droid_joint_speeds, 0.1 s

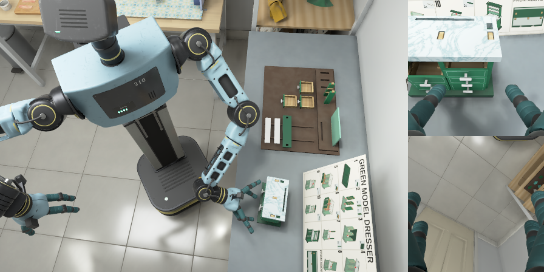R joints 46 103 -26 131 -70 99 125, 315 -356 438, 0 0 -100, 0 100 0, 112, tips 19 -66 131, 19 66 131, -19 66 131, -19 -66 131. L joints 47 20 -93 76 -1 -98 -146, 525 213 122, 57 67 -48, 76 -65 0, 112, tips 19 92 115, 19 -92 115, -19 -43 131, -19 43 131. Torso joints 862. Base. Camera 673 15 1261, -40 13 -91, 46 88 -7

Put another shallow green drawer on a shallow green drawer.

[0.00, 0.00, 0.00, -0.01, 0.00, 0.00, -0.01, 0.00, 0.000, 0.000, 0.000, 0.000, 0.000, 0.000, 0.000, 0.000, 0.000, 0.000, 0.000, 0.000, 0.01, -0.01, 0.01, 0.04, 0.01, -0.05, -0.01, 0.00, 0.000, 0.000, 0.000, 0.000, 0.000, 0.000, 0.000, 0.000, 0.000, 0.000, 0.000, 0.000, 0.000, 0.000, 0.000, 0.00]
